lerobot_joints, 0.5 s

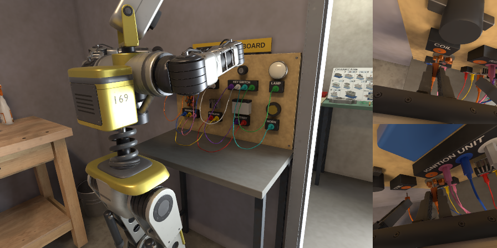R joints 98 -3 -93 71 -113 56 -87, 564 169 302, 57 41 -71, 0 -87 -50, 13. L joints 114 58 -110 101 -100 60 -130, 564 278 298, 57 -6 -82, 3 -100 9, 13. Torso joints 475. Base. Camera -417 -600 461, 73 62 -29, 63 -77 -5
{"right_j1.pos": 98.2, "right_j2.pos": -2.9, "right_j3.pos": -93.0, "right_j4.pos": 70.8, "right_j5.pos": -112.8, "right_j6.pos": 55.7, "right_j7.pos": -86.8, "right_grip.pos": 11, "left_j1.pos": 113.8, "left_j2.pos": 57.6, "left_j3.pos": -109.7, "left_j4.pos": 100.6, "left_j5.pos": -99.8, "left_j6.pos": 60.2, "left_j7.pos": -129.8, "left_grip.pos": 11, "t1.pos": 474.7, "forward.pos": 0.0, "left.pos": 0.0, "turn_left.pos": 0.0}

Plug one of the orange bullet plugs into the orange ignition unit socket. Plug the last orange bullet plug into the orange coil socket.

{"right_j1.pos": 97.9, "right_j2.pos": -3.2, "right_j3.pos": -93.0, "right_j4.pos": 69.6, "right_j5.pos": -112.3, "right_j6.pos": 55.1, "right_j7.pos": -88.2, "right_grip.pos": 0, "left_j1.pos": 114.2, "left_j2.pos": 57.4, "left_j3.pos": -110.4, "left_j4.pos": 100.2, "left_j5.pos": -99.3, "left_j6.pos": 59.4, "left_j7.pos": -130.7, "left_grip.pos": 0, "t1.pos": 474.6, "forward.pos": -0.1, "left.pos": -0.1, "turn_left.pos": 0.0}
